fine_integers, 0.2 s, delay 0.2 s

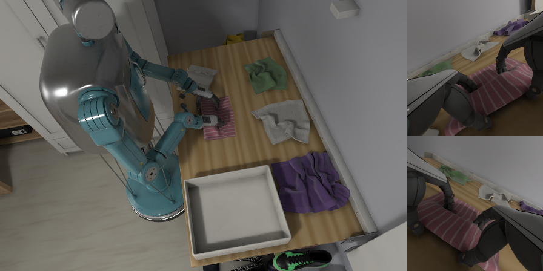R 390 -18 797, 5 30 -95, 100 -6 3, 73, tips 15 2 124, 21 90 125, 4 91 125. L 396 84 797, 1 -31 -95, -100 6 -3, 73, tips 15 -3 124, 21 -91 126, 4 -91 125. Base. Camera 328 -798 1915, 1 55 -84, 98 -18 -11
38953,-1772,79738,-21293,-20112,-3665,7341,1483,212,12441,2133,9008,12510,431,9097,12507,39565,8353,79731,19913,-21337,3460,7326,1486,-303,12449,2122,-9109,12559,401,-9148,12537,0,0,0

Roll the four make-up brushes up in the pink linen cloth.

39263,-1764,79695,-21273,-20070,-3639,5079,1550,1530,12440,2086,7954,12504,445,8407,12501,39880,8425,79746,19875,-21281,3491,5328,1532,-1736,12453,2118,-8168,12557,404,-8477,12535,3,-18,0
